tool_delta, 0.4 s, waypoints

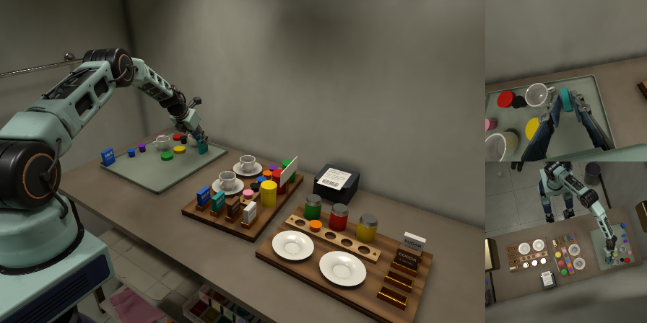R -177 574 1231, 29 82 50, 86 0 -50, 26. Base. Camera 1424, -1 49 87, 100 1 0

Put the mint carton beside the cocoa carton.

R497500504 B500500500
